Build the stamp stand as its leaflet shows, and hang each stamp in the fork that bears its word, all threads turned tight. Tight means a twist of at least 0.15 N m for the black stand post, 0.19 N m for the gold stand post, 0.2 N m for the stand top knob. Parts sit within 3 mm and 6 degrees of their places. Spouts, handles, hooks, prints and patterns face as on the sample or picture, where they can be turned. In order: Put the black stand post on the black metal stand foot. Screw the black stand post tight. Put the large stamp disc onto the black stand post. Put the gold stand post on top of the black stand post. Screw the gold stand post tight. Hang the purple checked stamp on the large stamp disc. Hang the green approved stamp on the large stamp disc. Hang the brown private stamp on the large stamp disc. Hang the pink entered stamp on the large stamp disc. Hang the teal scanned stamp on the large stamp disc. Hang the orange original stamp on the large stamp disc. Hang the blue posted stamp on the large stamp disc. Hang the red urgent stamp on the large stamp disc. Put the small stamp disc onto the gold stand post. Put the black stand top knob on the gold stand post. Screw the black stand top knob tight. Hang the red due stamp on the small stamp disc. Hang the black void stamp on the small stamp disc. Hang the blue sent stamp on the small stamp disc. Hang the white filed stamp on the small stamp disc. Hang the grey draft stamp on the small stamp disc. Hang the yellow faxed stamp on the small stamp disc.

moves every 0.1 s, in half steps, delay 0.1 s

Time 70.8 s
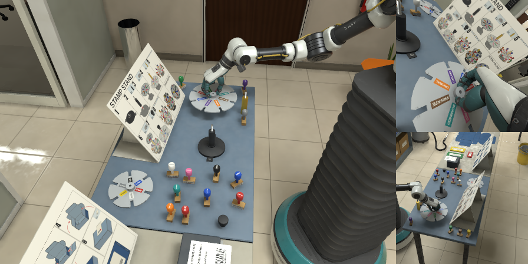C545 R514699511500600500403500475020t514528624i524565625m506563625r491541557l479541552e617648516

R489430394t504529489i498484495r499501499
R489436392500500500500t504530488r500501499
R492440389m499486494
R493444384
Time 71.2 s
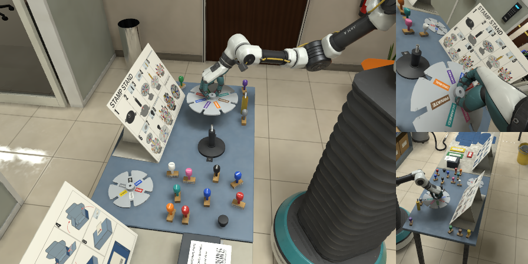C545 R511686491500600500403500475020t514529624i525565625m507563625r490542556l478541551e613653504

R495450384t504528489m499487494r500501500
R498458384500498500500t504527490i497485495
R500472391t504525491m499488494
R504488399500498500500i497486495
